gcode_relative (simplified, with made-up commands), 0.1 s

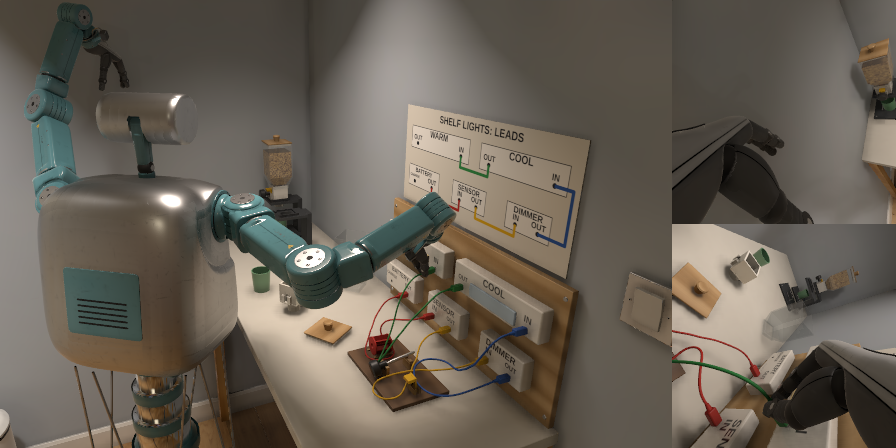R 157 -645 202, 28 -32 -91, 75 66 0, 0, tips 20 37 125, 18 53 126, 6 44 68. L 477 346 585, 0 -1 -100, -100 0 0, 96, tips 15 12 123, 21 -106 124, 4 -106 125. Base. Camera -942 -668 706, 92 20 -34, 21 -98 0

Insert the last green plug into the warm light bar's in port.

G4 P0
